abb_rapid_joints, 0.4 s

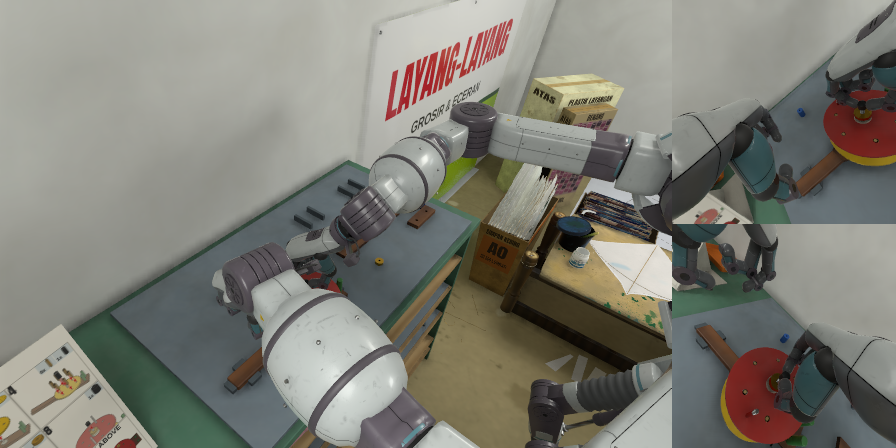R joints 113 10 -92 88 50 -77 78, 782 198 956, -1 0 -100, 100 10 -1, 3, tips 25 41 133, 27 72 135, 8 56 78. L joints 106 61 -77 88 85 -57 0, 833 373 1002, -1 0 -100, -89 45 1, 27, tips 24 -25 133, 25 -91 135, 8 -54 93. Torso joints 442. Base. Camera 499 808 1677, 27 -73 -63, -92 -39 7
T_ROB_R: MoveAbsJ [112.7,9.9,-92.5,88.2,50.2,-77.2,78.1], vmax, fine, tool0;
T_ROB_R: g_MoveTo 2.5;
T_ROB_R: Set_thumb [24.7,40.8,133.2];
T_ROB_R: Set_index [27.0,71.6,135.2];
T_ROB_R: Set_middle [8.5,55.8,78.2];
T_ROB_L: MoveAbsJ [106.5,60.7,-77.4,88.4,84.8,-57.2,0.5], vmax, fine, tool0;
T_ROB_L: g_MoveTo 27.0;
T_ROB_L: Set_thumb [24.3,-25.2,133.2];
T_ROB_L: Set_index [25.0,-91.0,134.7];
T_ROB_L: Set_middle [8.4,-54.1,92.6];
Set_torso [441.7];
Set_base [0.0,0.0,0.0];

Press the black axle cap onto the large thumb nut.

T_ROB_R: MoveAbsJ [112.3,10.0,-92.6,88.3,49.7,-77.1,78.3], vmax, fine, tool0;
T_ROB_R: g_MoveTo 0.3;
T_ROB_R: Set_thumb [25.7,46.1,131.2];
T_ROB_R: Set_index [28.4,66.9,132.4];
T_ROB_R: Set_middle [8.4,55.8,78.1];
T_ROB_L: g_MoveTo 27.4;
T_ROB_L: Set_thumb [25.0,-24.8,133.3];
T_ROB_L: Set_index [25.0,-90.9,134.7];
T_ROB_L: Set_middle [8.4,-54.1,92.8];
Set_base [0.2,0.0,0.0];
